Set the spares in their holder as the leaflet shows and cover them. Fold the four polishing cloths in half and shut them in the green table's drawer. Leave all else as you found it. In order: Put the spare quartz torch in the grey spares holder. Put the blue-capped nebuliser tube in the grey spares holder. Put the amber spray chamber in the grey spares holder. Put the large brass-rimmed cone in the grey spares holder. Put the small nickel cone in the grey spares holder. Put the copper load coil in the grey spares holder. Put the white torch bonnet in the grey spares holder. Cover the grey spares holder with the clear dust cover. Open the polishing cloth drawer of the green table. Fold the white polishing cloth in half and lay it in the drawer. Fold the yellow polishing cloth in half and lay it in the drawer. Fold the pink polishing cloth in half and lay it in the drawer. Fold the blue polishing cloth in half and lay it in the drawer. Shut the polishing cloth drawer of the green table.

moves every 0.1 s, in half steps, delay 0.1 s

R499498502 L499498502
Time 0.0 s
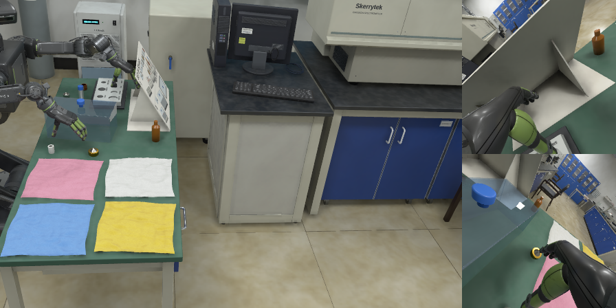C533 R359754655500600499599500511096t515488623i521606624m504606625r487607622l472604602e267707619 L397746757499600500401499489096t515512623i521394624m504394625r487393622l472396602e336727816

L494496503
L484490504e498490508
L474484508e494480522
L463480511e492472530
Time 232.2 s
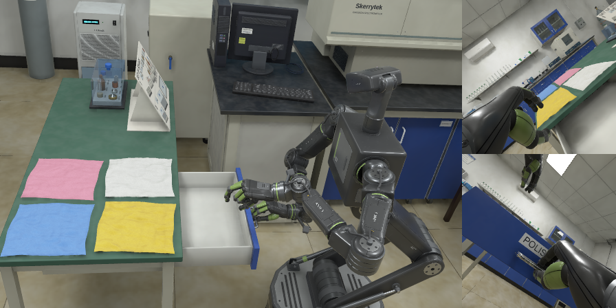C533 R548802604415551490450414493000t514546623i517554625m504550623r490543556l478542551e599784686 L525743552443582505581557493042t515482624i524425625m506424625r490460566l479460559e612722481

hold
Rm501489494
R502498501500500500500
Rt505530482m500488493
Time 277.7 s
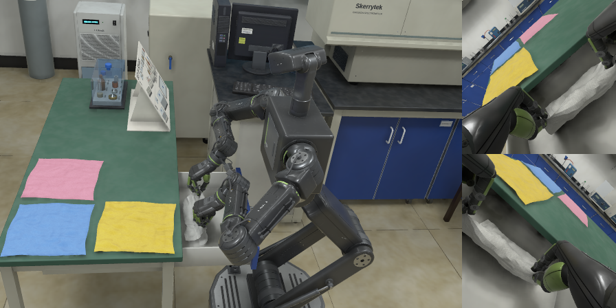C533 R493786620500600500403500474000t513539624i523549625m505553623r490543556l478542551e512743703 L500785570500600501600500503000t516463624i524453625m506457624r490457556l478458551e526734493

R509504501 L509506501
R509506501 L511506502
R509506501 L509506501
R509504501 L509506501
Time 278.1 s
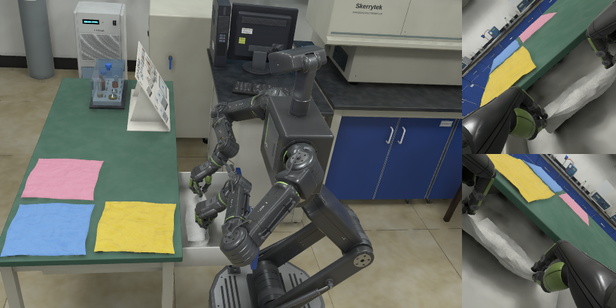C533 R494787620500600500403500474000t513539624i523549625m505553623r490543556l478542551e513744703 L502787570500600501600500503000t516463624i524453625m506457624r490457556l478458551e527735493

R509504501 L509508501
R509506501 L511508502
R511506502 L509506501
R509504501500498500500 L509506501
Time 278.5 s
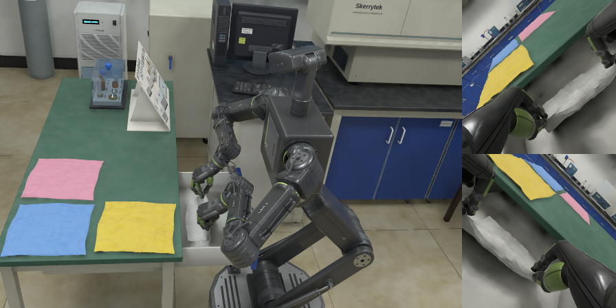C533 R496789620500600500403500475000t513539624i523549625m505553623r490543556l478542551e514745703 L504789570500600501600500503000t516463624i524453625m506457624r490457556l478458551e528737494

R509504501 L509506501
R509506501 L508506502
R509506501 L508506502
R508504502 L509508501
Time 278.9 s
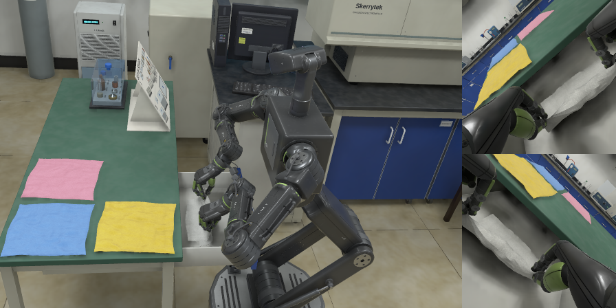C533 R498790620500600500404500474000t513539624i523549625m505553623r490543556l478542551e515746703 L506790571500600501600500503000t516463624i524453625m506457624r490457556l478458551e529738494

R508504502 L510508499
R509506501 L509506501
R509506501 L509506501e496500502
R509506501 L509506501e498500503
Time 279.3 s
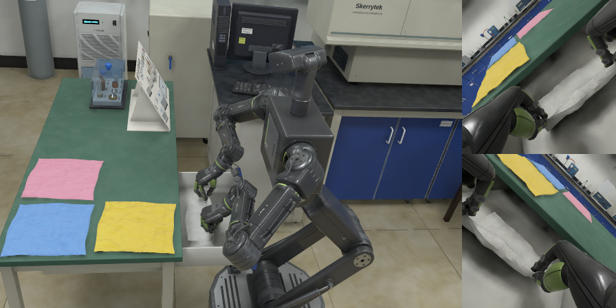C533 R499792620500600500404500474000t513539624i523549625m505553623r490543556l478542551e516746703 L508792571500600501600500503000t516463624i524453625m506457624r490457556l478458551e529740494

R509506501 L509506501
R509504501 L509506501
R507504500 L509508501
R507506500 L509508501
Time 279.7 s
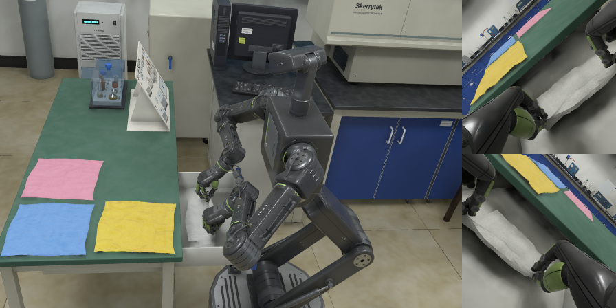C533 R501793620500600500404500474000t513539624i523549625m505553623r490543556l478542551e517747703 L509794571500600501600500503000t516463624i524453625m506457624r490457556l478458551e530740495

R509506501 L507506500
R509506501 L507506500
R508506502 L509508501
R508506502 L508508502
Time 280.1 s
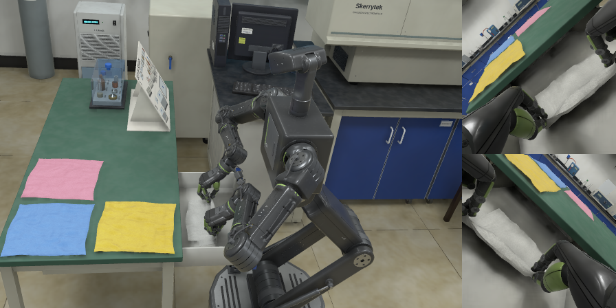C533 R503795620500600500404500474000t513539624i523549625m505553623r490543556l478542551e518748703 L511795571500600501600500503000t516463624i524453625m506457624r490457556l478458551e531742495

R508506502 L508506502
R507504500e498500499 L509506501
R507504500 L509506501
R507506500 L509508501
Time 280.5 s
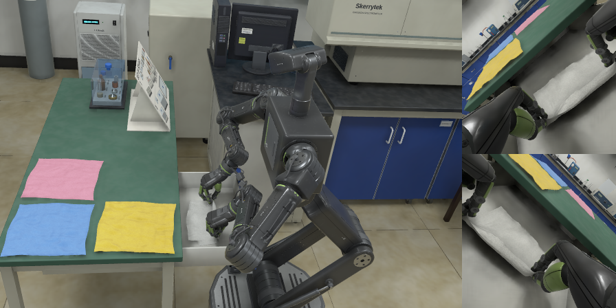C533 R504796621500600500404500474000t513539624i523549625m505553623r490543556l478542551e519749704 L513797571500600501600500503000t516463624i524453625m506457624r490457556l478458551e531743495

R509506501 L509508501
R509504501 L509506501
R509504501 L508506502
R509506501 L508506502
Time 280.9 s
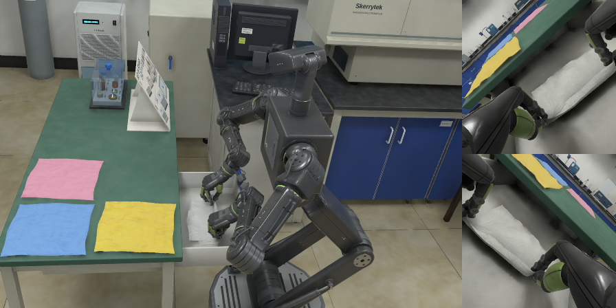C533 R506798621500600500403500474000t513539624i523549625m505553623r490543556l478542551e520749704 L515799571500600501600500503000t516463624i524453625m506457624r490457556l478458551e532745495

R509506501 L509508501
R509506501 L509508501
R508506502 L507508500
R506504501 L507506500
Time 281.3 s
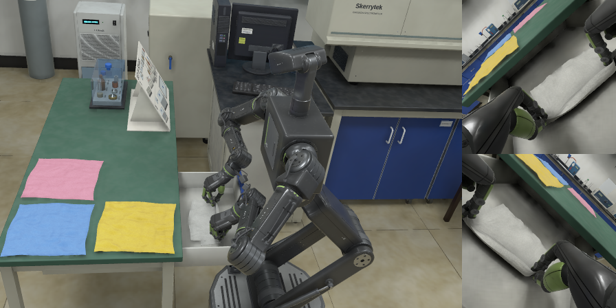C533 R507799621500600500404500474000t513539624i523549625m505553623r490543556l478542551e521750704 L516801572500600501600500503000t516463624i524453625m506457624r490457556l478458551e533746496

R506504501 L507506500
hold
hold
hold
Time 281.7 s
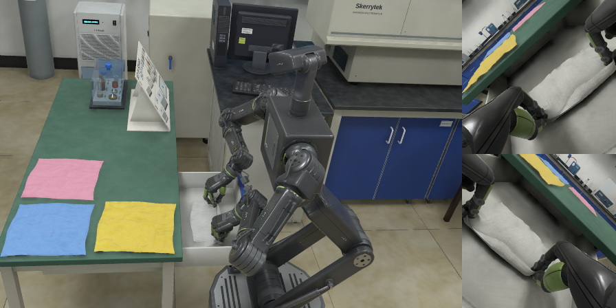C533 R509800621500600500403500474000t513539624i523549625m505553623r490543556l478542551e522751704 L517802572500600501600500503000t516463624i524453625m506457624r490457556l478458551e534747496

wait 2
L498500499
R498500499
hold
R500498500
hold
Rt505527488i496486493 Lt503467484m498512492
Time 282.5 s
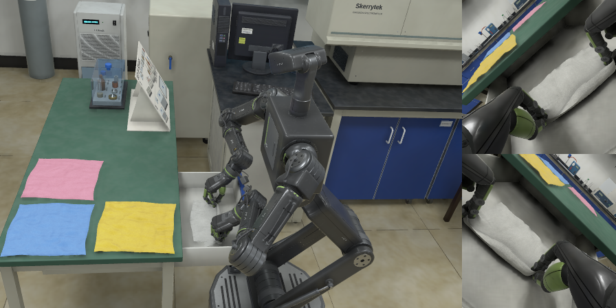C533 R509800621500600500403500474000t513539624i523549625m505553623r490543556l478542551e522751704 L517802572500600501600500503000t516463624i524453625m506457624r490457556l478458551e534747496

Rt504519493i498492496m500495498r500499502l501499502 Lt502476491i497509496m499505496r500501502l500501501
R503498499t503505498i500505500m501502500r500499504l500499504 L503500499t500492498i500494501m500492500r500501504l501502505
R506498501t502497500i500510501m501505501r500498509l501498508 L504500500t499502500i500489501m500486501r500502509
R507498500t502491501i500512500m501508501 L504498500t498505501i499491500m500486502l501501507
R507498500t501489501i500511499m501508501 L506498501t498510501i499489499m500486501
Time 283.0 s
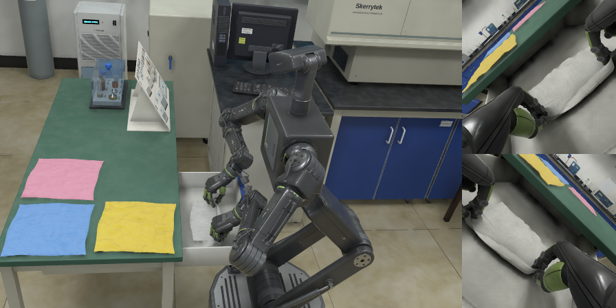C533 R509800621500600500404500474000t514540623i524554626m506556624r490541561l478540555e522751704 L518803572500600501600500503000t517460623i525446626m506449624r490459561l479460555e534747496

R509498501t500491501i500508500m500507501r500500502 L506498501t499508501r500500502l500500502e494498503
R509498501t500495500 L506498501t500507500i500494500l500500501
R508498502t500494500i500505500m500506500l500499501 L504498500t500507500i500494501m500495501
R509496501i500504500 L504498500
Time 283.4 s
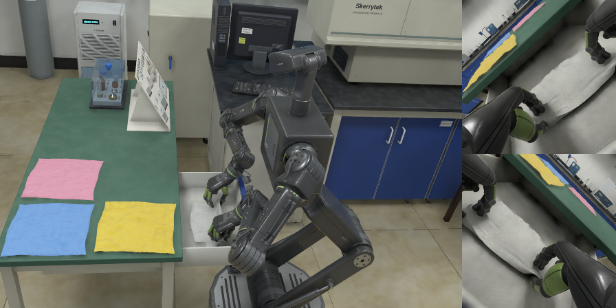C533 R511800622500600500403500474021t515529624i524565625m506565625r490540566l479540559e523751704 L519802572500600501600500503019t515470625i524436625m506435625r490459566l479461559e534747497

R509496501t500494500i500506500m500506500 L507498500t500506500i500494500m500494500
R507498500i500504500
R507498500t500496500i500504500m500504500 L504498500t500504500i500496500m500496500
Ri500502500m500502500 Lt500503500
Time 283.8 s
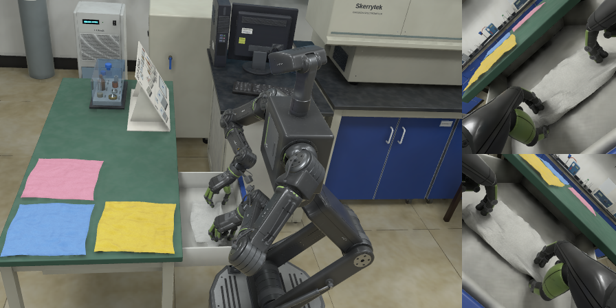C533 R512800622500600500403500474034t515523624i524571625m506571625r490540566l479539560e524752704 L520802572500600501600500503033t515477624i524429625m506429625r490459566l479461560e534747497

R502498501
hold
hold
hold
R498492499 L500490500i500499500m500499500
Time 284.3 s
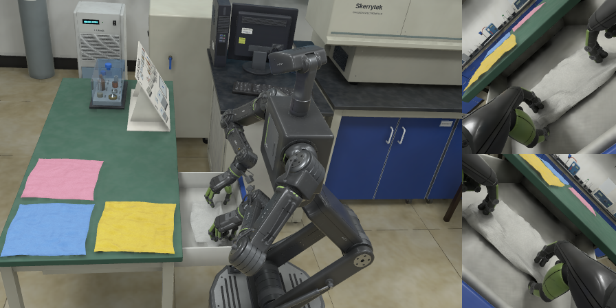C533 R513800622500600500404500474038t515520624i524573625m506573625r490540566l479539560e524752704 L520802572500600501600500503037t515480624i524427626m506427626r490459566l479461560e534748497

R498484499t500498500i500502500m500502500 L498482499t500502500i500498500m500498500
R495478497 L497472498
R495484497i500501500m500501500e487494495 L497468498t500501500
L496478500
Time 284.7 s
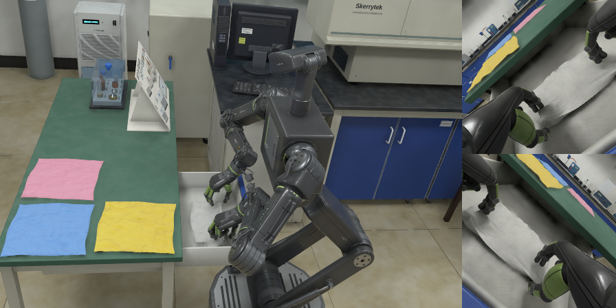C533 R513797622500600500403500474040t515519624i524575625m506575625r490540566l479539560e523752704 L520799572500600501600500503040t515481624i524426626m506425626r490459566l479461560e533747496

hold
hold
hold
R503494499 L503494499
R500480500e500484500 L501480498e497480501
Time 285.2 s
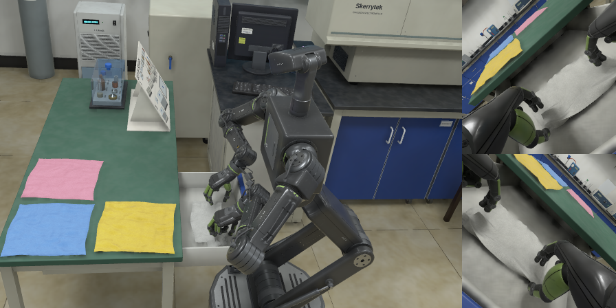C533 R512796622500600500404500474041t515519624i524575625m506575625r490540566l479539560e522751703 L519796572500600501600500503041t515481624i524425626m506425626r490459566l479461560e533746496

R500464500e500466500 L500464500e497464501
R500456500e500458500 L500458500e499458502
R500460500e501460498 L500462500e502462501
R500472500e501468498 L500472500e502468501
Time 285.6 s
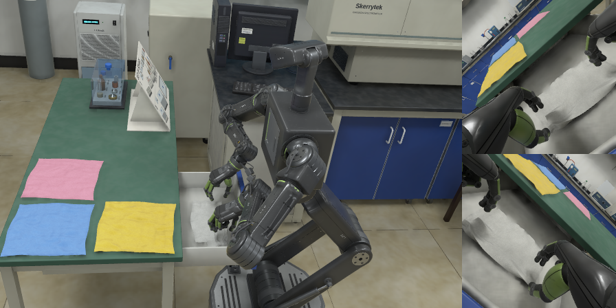C533 R512791622500600500403500474041t515519624i524575625m506575625r490540566l479539560e522745703 L519791572500600501600500503041t515481624i524425626m506425626r490459566l479461560e532740497

Re501484498
hold
hold
hold
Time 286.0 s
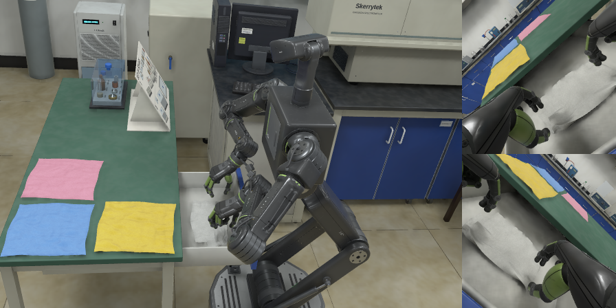C533 R512786622500600500403500474041t515519624i524575625m506575625r490540566l479539560e522741703 L519786572500600501600500503041t515481624i524425626m506425626r490459566l479461560e532736497

hold
R492492498t500492500i500508500m500508500 L492492498t500508500i500492500m500492500
R484486495t500494500i500506500m500506500 L483486497t500505500i500495500m500495500
R474478494500502500500t500494500i500506500m500506500 L475480495t500506500i500494500m500494500
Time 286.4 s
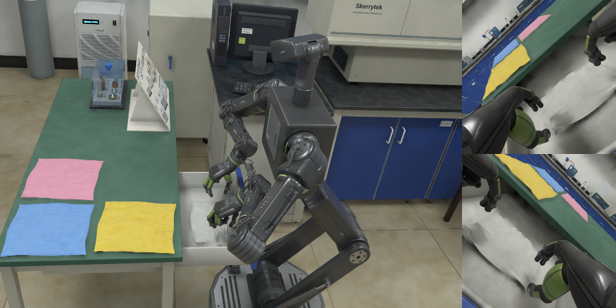C533 R511785621500600500403500474049t515515624i524579626m506579626r490540566l479539560e521741703 L518785572500600501600500503049t515485624i524421626m506421626r490459566l479461560e532735496

R466474494t500501500i500499500m500499500 L465472493500502500500t501500500i500501500m500501500
R477482496 L458464492t500499500i500501500
L458462489t500499500
L475476492
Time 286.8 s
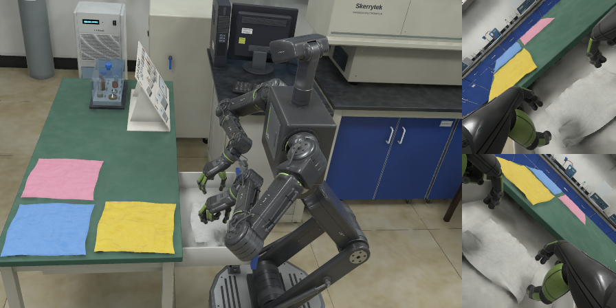C533 R506782620500600500403500475051t515514624i524580625m506580626r490540566l479539560e518739702 L510779570500600501600500502051t515486624i524420626m506420626r490459566l479461560e530730494

hold
hold
L502498501
Le494494503
hold
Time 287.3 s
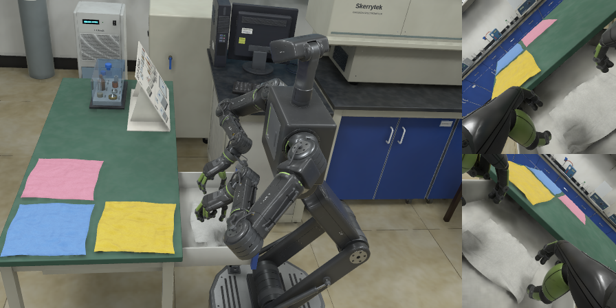C533 R506782620500600500403500475050t515514624i524580625m506580626r490540566l479539560e518739702 L508777570500600501600500502051t515486624i524420626m506421626r490459566l479461560e529728493

L501500498499500502500t500508500i500492500m500492500
L500504496499500506500
L501508491498498511500t500503500i500497500m500497500
L500512488498496515500
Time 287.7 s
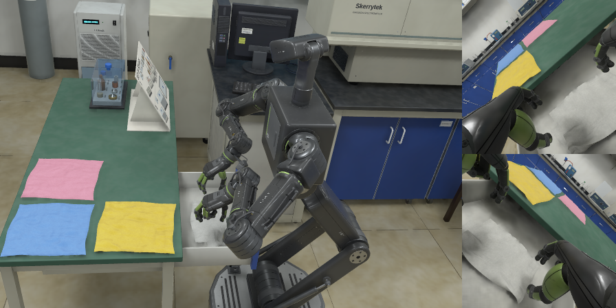C533 R506782620500600500403500475050t515514624i524580625m506580626r490540566l479539560e518739702 L507778569498600500600502502063t515492625i524414626m506414626r490459566l479461560e529727493

L499518486499494518500t500495500i500503500m500505500
L498524483499492522500t500495500i500503500m500505500
L499528481499494522500t500490500i500511500m500505500
L500532484499494522500t500496500m500506500
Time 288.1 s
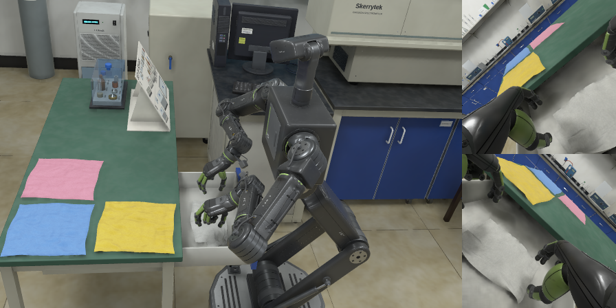C533 R506782620500600500403500475050t515514624i524580625m506580626r490540566l479539560e518739702 L507781567487599499599513506058t515490625i524416626m506417626r490459566l479461560e533731492

L499536486499494518500t500489500i500512500m500512500e517518503
L500538488499496513500t500491500m500506500e510512503
L500538493t500496500i500505500m500506500
L499540497499500502500t500496500m500504500
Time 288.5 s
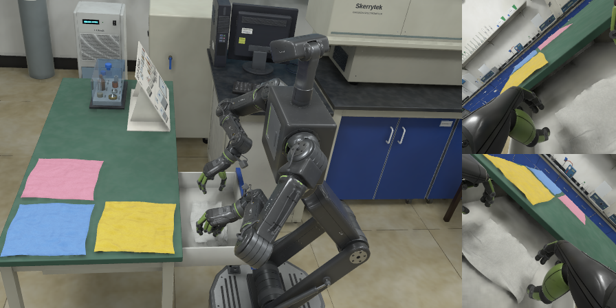C533 R506782620500600500403500475050t515514624i524580625m506580626r490540566l479539560e518739702 L506790563472596497595529510033t515478625i524430626m506429626r490459566l479461560e537735492

L499538497t500497499i500503499m500504499
L499532497t501488497i499507498m500506498r500500498l500500498
L501526498t500499500i500500499m500501500r500501500l501500500
L500518500i500498501
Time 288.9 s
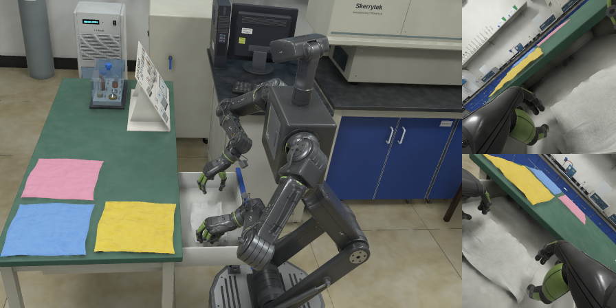C533 R506782620500600500403500475050t515514624i524580625m506580626r490540566l479539560e518739702 L505798562471596496595529510023t515472624i524435625m506434625r490459565l478461559e539737493

L500510500m500498501r500500501l500500501
hold
L502500501
hold
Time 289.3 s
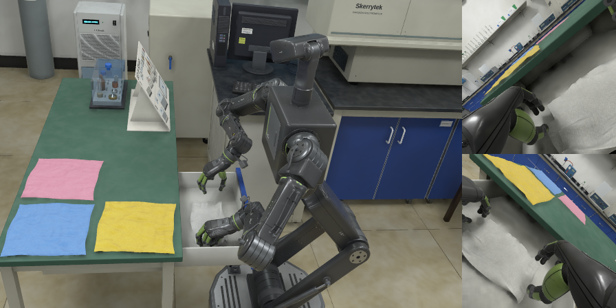C533 R506782620500600500403500475050t515514624i524580625m506580626r490540566l479539560e518739702 L505801562471596496595529510026t515474624i524433626m506433626r490460566l478461560e540738493

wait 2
L500500500
L500504500
L502506501
L502506501
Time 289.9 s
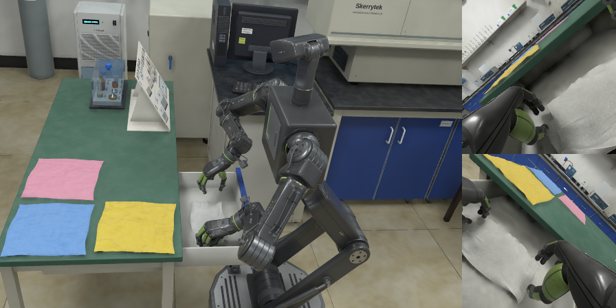C533 R506782620500600500403500475050t515514624i524580625m506580626r490540566l479539560e518739702 L505802562471596496595529510026t515474624i524433626m506433626r490460566l478461560e540738493

L500498500
hold
hold
hold
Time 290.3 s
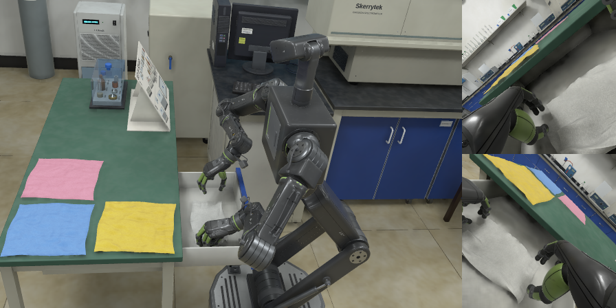C533 R506782620500600500403500475050t515514624i524580625m506580626r490540566l479539560e518739702 L505802562471596496595529510026t515474624i524433626m506433626r490460566l478461560e540739494

hold
hold
Lt500499500i500501500m500501500
L501500498
hold
L502502501
L502502501
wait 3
Lt501502501
L498502499
L496502500
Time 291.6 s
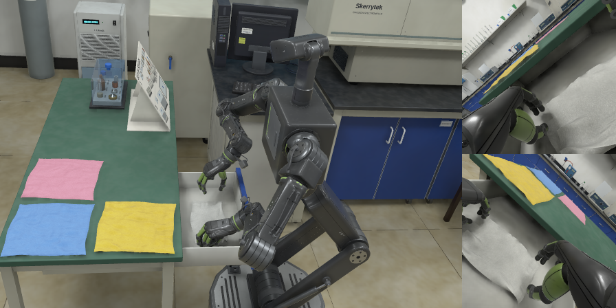C533 R506782620500600500403500475050t515514624i524580625m506580626r490540566l479539560e518739702 L505802562471596496595529510023t515472624i524434626m506434626r490460566l478461560e540739494

L494502499t501502500
L489502498
L487502499
L487500499t501501500
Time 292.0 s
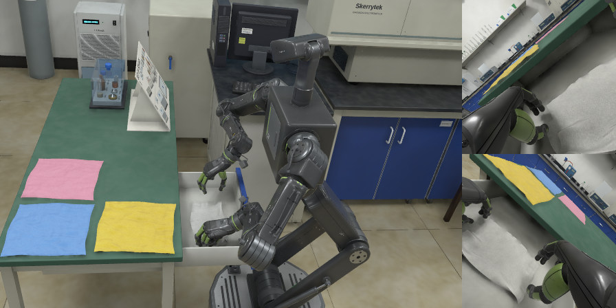C533 R506782620500600500403500475050t515514624i524580625m506580626r490540566l479539560e518739702 L504802562471596496595529510024t515473624i524434626m506434626r490460566l478461560e540738493

L485500498
L485500498
L487500499
L486500501
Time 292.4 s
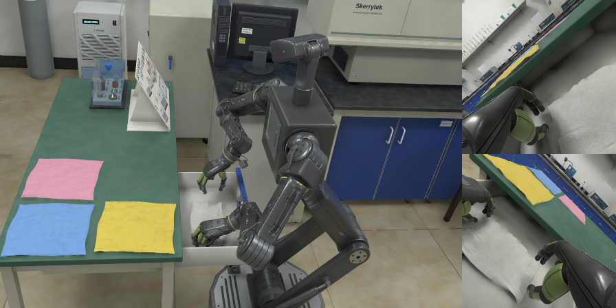C533 R506782620500600500403500475050t515514624i524580625m506580626r490540566l479539560e518739702 L501802562471596496595529510025t516474624i524434626m506434626r490460566l478461560e539738493

L486500501
L485500498t500499500
L487500499
L487500499
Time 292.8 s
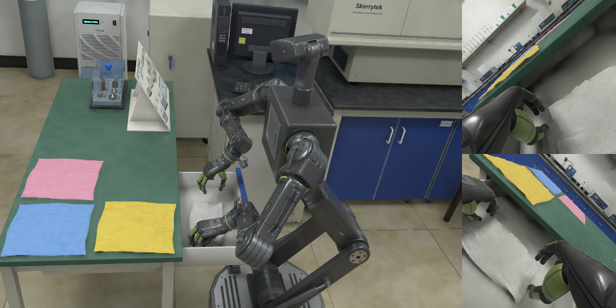C533 R506782620500600500403500475050t515514624i524580625m506580626r490540566l479539560e518739702 L498802562471596496595529510024t516473624i524434626m506434626r490460566l478461560e538737494

L488500500
L487500499
L488500500
L488500500
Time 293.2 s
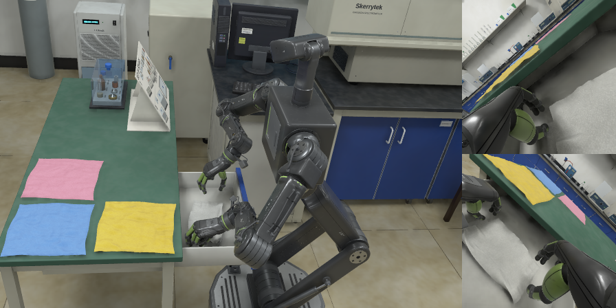C533 R506782620500600500403500475050t515514624i524580625m506580626r490540566l479539560e518739702 L496802562471596496595529510024t515473624i524434626m506434626r490460566l478461560e537737494

L491500499
L493500500
hold
Lt499500501
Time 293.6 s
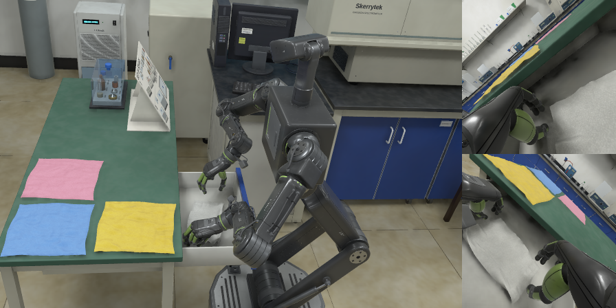C533 R506782620500600500403500475050t515514624i524580625m506580626r490540566l479539560e518739702 L493802562471596496595529510024t515473624i524434626m506434626r490460566l478461560e536736494

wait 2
L500496500
L501490498t500499500i500501500m500501500
L503482499
L506478501t500498499i500502499m500502499
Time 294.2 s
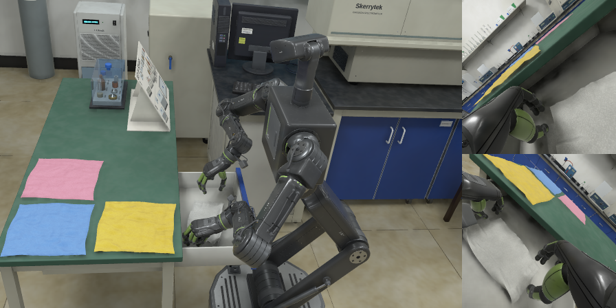C533 R506782620500600500403500475050t515514624i524580625m506580626r490540566l479539560e518739702 L493801562471596496595529510023t515472625i524434626m506434626r490460566l478461560e536736494

L511480509499502497500m500502500
L516484516500506493500t500498500m501500500
L517488522502506489500t501493499i500503500m500502500r500500499l501500499
L517492526503506488500t500498500i500502501m500502500r499500500l501500500
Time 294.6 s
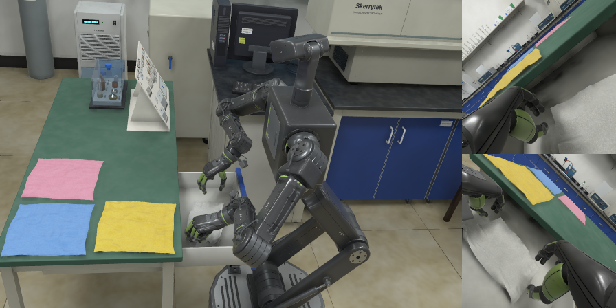C533 R506782620500600500403500475050t515514624i524580625m506580626r490540566l479539560e518739702 L496797563474596497596527508019t515470624i523436625m506436625r490460566l478461560e536735493

L517494526501508487500t500493498i500502500m500504499r500500499l500500499
L517496526501508487500t500501500i501500500m500501500r500500501l500500501e482496511
L517496526500508488500i500501500
L517496526500508488500
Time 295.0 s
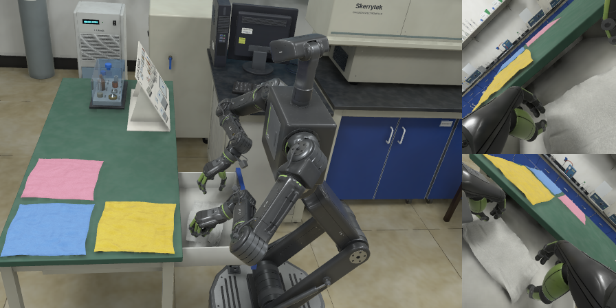C533 R506782620500600500403500475050t515514624i524580625m506580626r490540566l479539560e518739702 L499796569483599499598517503011t515465623i524438625m506439625r490460565l479461559e533735496

L518498524503508488500t500497499i499503499m500502499r500500499l500500499
L519500523502506489500t500501500i500501500m501500500r500500499l500500499
L519506523502506489500t500496499i500502499m500502499
L517512522499506490500t500493498i500504499m500504499r500500497l501500498
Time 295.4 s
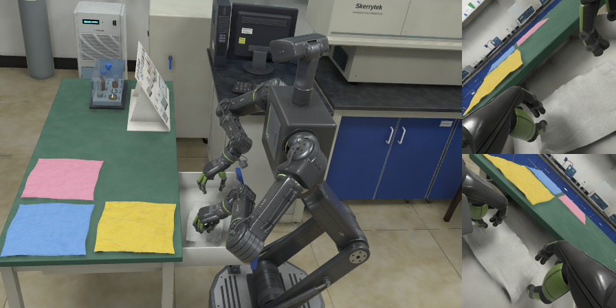C533 R506782620500600500403500475050t515514624i524580625m506580626r490540566l479539560e518739702 L504796575492600500600508498011t515465623i523440625m506439625r490460566l478461559e531736498

L515514518498504492500t501489497i499505498m499505498l501500497
L513514514500504493500t500504502i500498501m500498501r500500501l500500501
L510512511l500500502
L508508507501502498500t499508502
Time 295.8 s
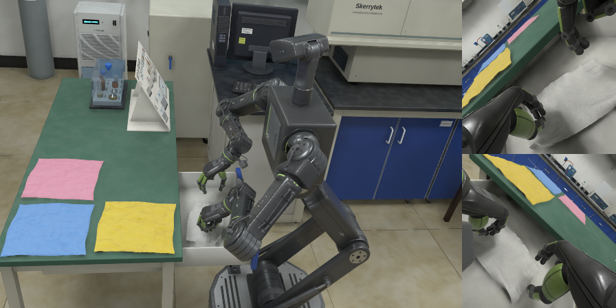C533 R506782621500600500403500475050t515514624i524580625m506580626r490540566l479539560e518739702 L507799579498600500600502494001t516459622i523443624m506443624r490460564l479461557e530738501

hold
Li500499500
hold
hold
hold
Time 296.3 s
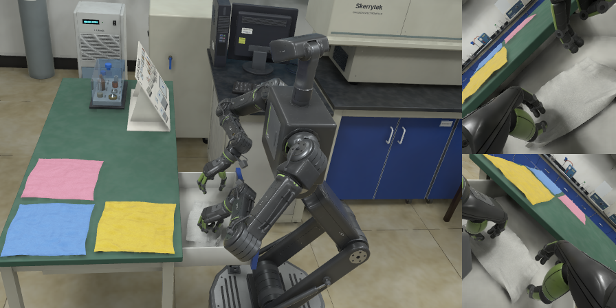C533 R506782620500600500403500475050t515514624i524580625m506580626r490540566l479539560e518739702 L508800580499600500600501493013t515467624i523439625m506439625r490460566l479461559e530739502

hold
L500500500
L500502500
hold
L503502499
L503502499
